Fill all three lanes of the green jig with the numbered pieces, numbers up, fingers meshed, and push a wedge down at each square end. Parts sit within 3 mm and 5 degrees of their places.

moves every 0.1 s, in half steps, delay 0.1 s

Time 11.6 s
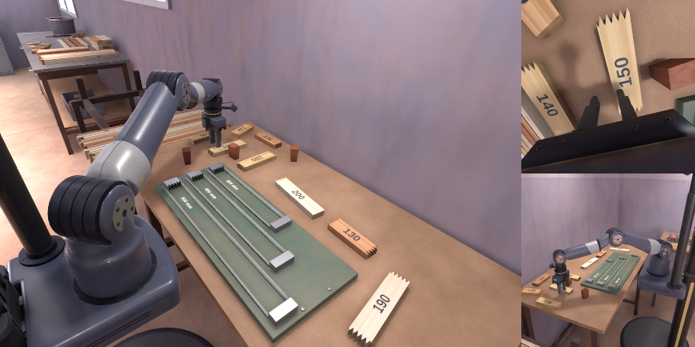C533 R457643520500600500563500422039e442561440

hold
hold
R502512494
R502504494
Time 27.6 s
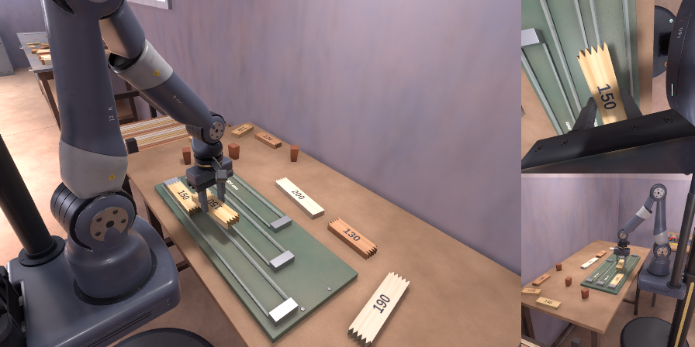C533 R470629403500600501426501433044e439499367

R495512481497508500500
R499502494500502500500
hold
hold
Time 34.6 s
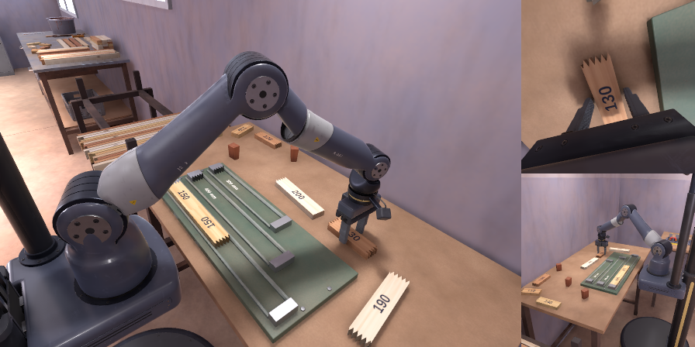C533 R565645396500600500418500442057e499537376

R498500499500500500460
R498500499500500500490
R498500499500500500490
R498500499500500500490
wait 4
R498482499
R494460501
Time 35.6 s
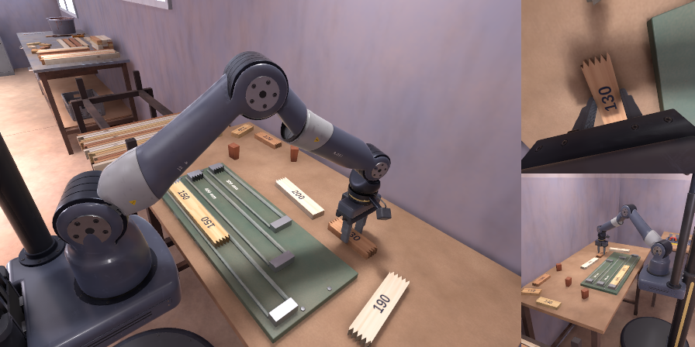C533 R565645396500600500418500442044e499537376

R478440509
R457432517
R435440528500498500500
R416460537
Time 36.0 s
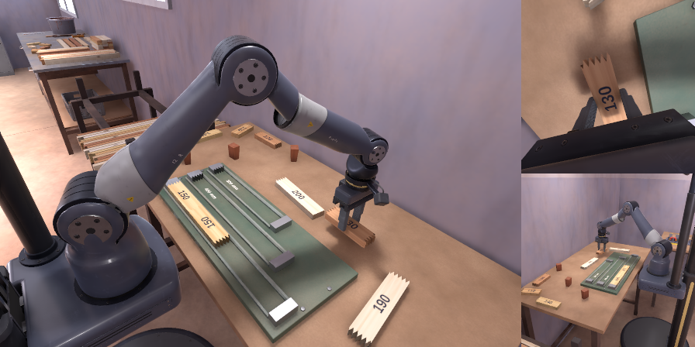C533 R560634398500600500418500442044e492529376

R408478541
R406486541
R404492543
R402496543500498500500
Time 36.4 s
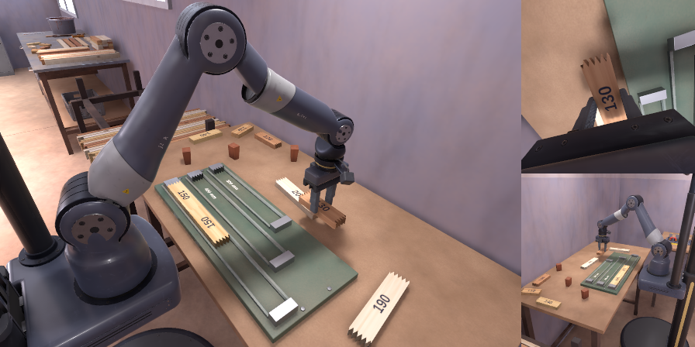C533 R541628407500600500419500442044e479518378

R404500543
R402500543502498501500
R402498543
R404498543
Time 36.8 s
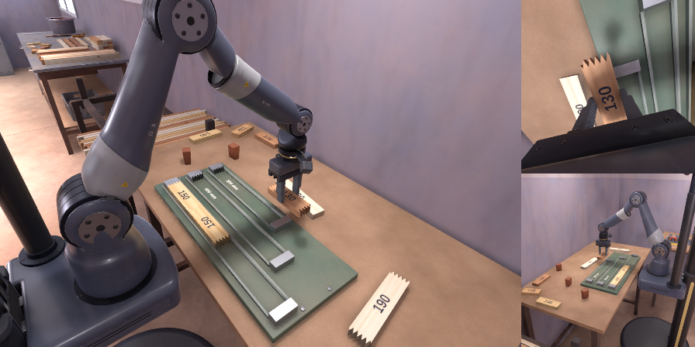C533 R519628416500600499419500441044e467512381

R403500544
R404500543
R403498541502498501500
R404498543
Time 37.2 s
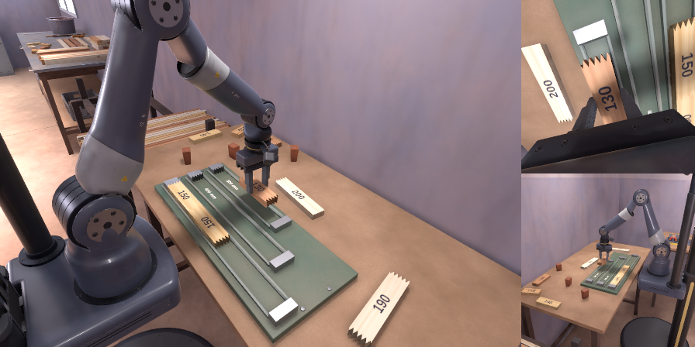C533 R498628426500600499420500441044e456508384

R402500543
R402502543
R407506542502498501500
R414510540
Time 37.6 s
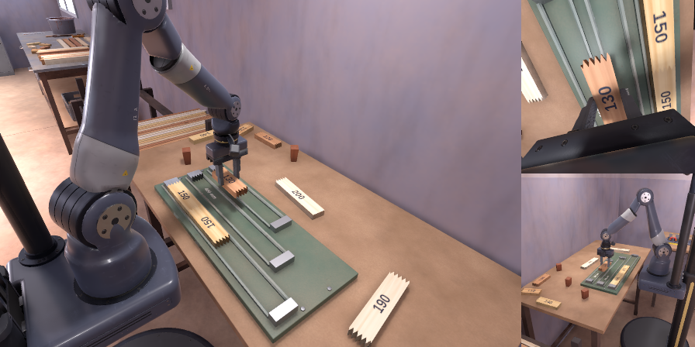C533 R476628435501600500420500440044e447506387

R438514528
R461518518
R482512507
hold
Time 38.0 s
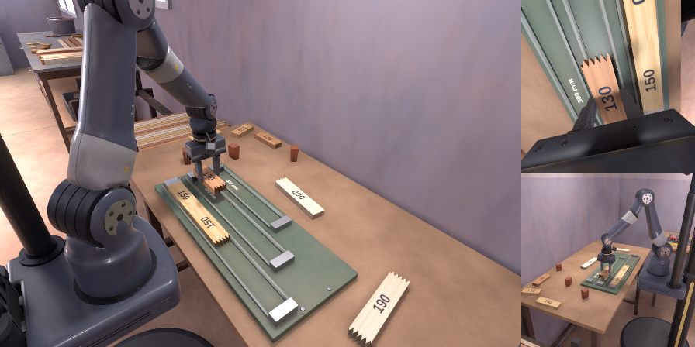C533 R462631442500600500420500439044e442507391

R501498498
hold
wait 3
R502500497
hold
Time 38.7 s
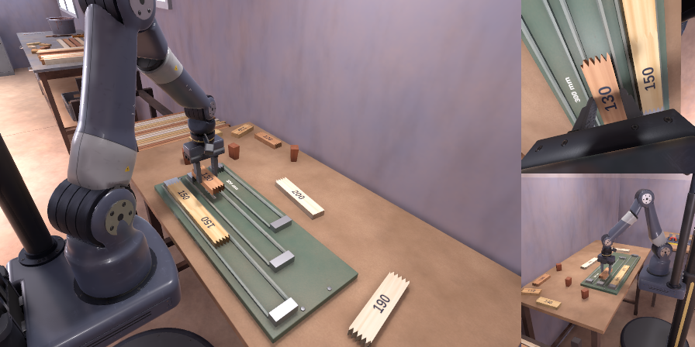C533 R461632442500600500421500439044e442507392

R501498498
hold
hold
R502510494
R502524491
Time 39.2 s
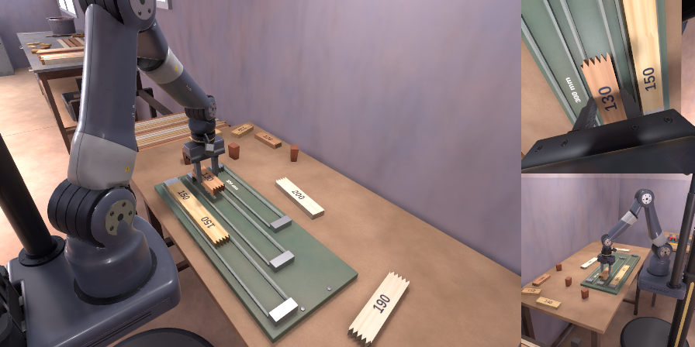C533 R461632442500600500421500439044e442507392

R502532494
R500532497
R496524502
R493514510
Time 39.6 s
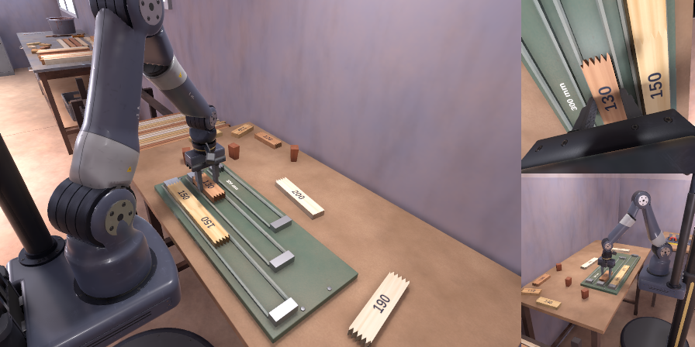C533 R461639441500600500420500439044e444509396

R490506513
R490500513
R492498507
R496498505502500501524
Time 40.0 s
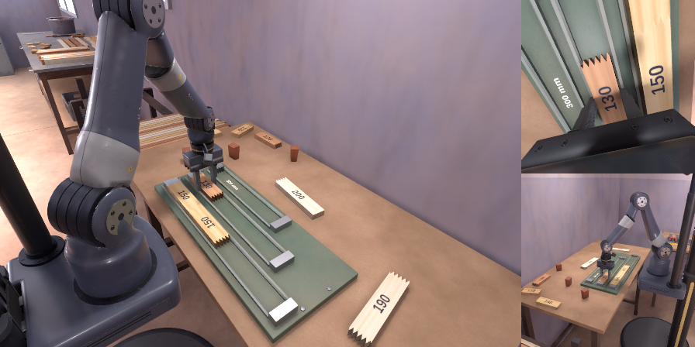C533 R459640443500600499420500439044e443511399

hold
hold
hold
hold
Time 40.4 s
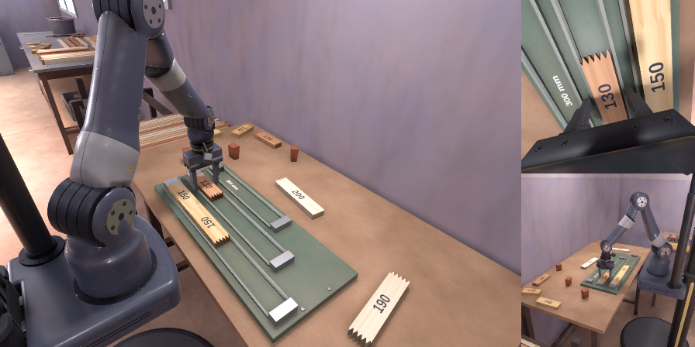C533 R459640444500600500420500439068e443511399

hold
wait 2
R501482498
R510464497
R538458496501502498500
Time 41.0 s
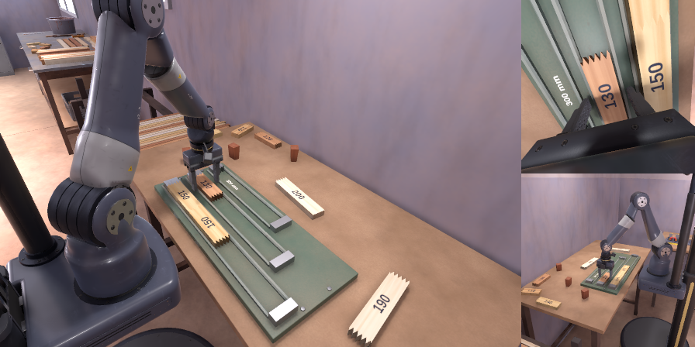C533 R459639444500600500420500439068e443510398

R570462498500504500500
R588474497500504500500
R598486497498504499500
R604492496498504499500
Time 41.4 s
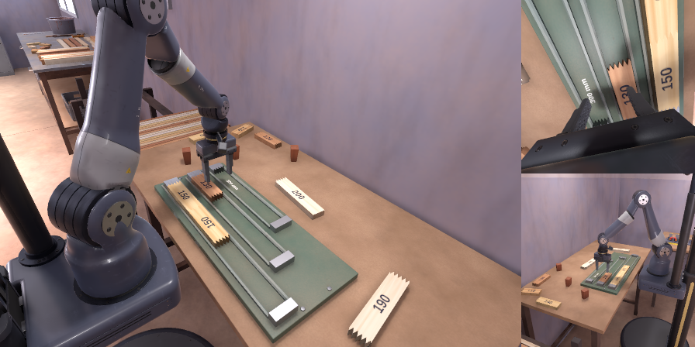C533 R472631444500600501419500441068e447509393

R605496498500504500500
R605498498500504500500
R604500496500506497500
R604500496
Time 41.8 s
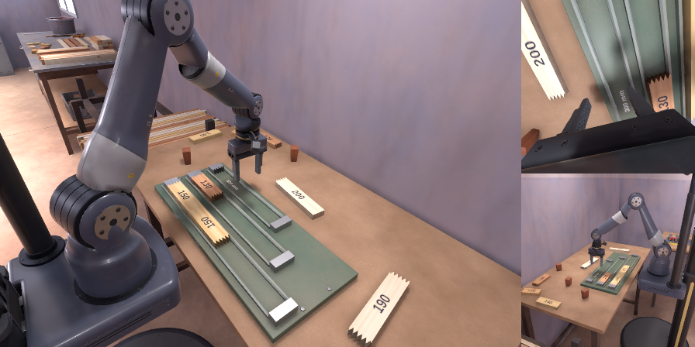C533 R495630445499600500417499444068e458513395

R604500496500504500500
R601500497500504500500
R592498498501504498500
R572498498501504498500
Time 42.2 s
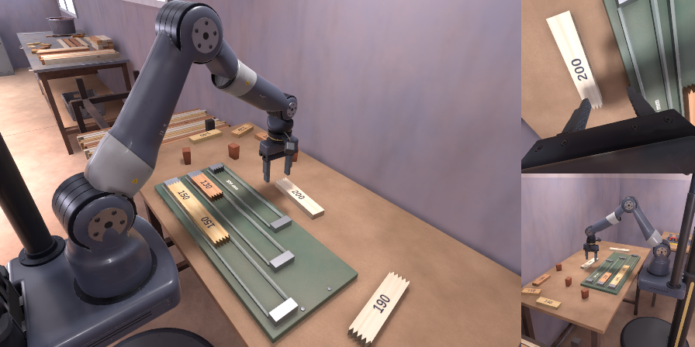C533 R518630445499600500416499446068e470521397

R548498497
R521498499
hold
R498498499
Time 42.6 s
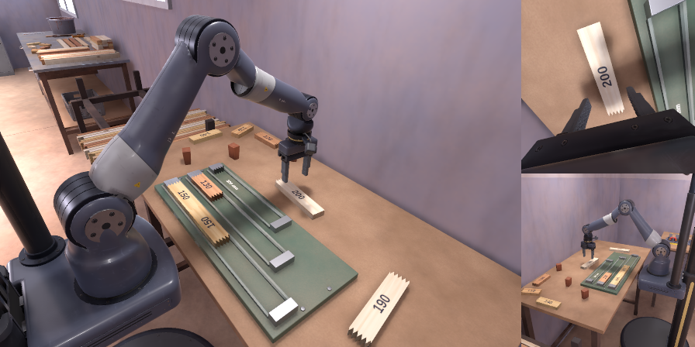C533 R530630445500600500415500448068e476525397

hold
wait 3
R497498498
hold
hold
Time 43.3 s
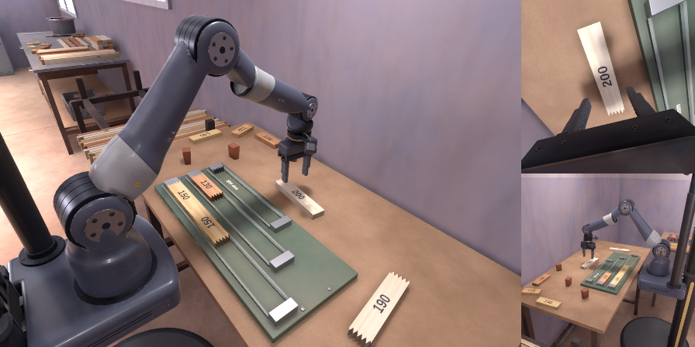C533 R530630445500600500415500448068e476525397

hold
R498514503
R496534505
R496550505
R497556500500500500489
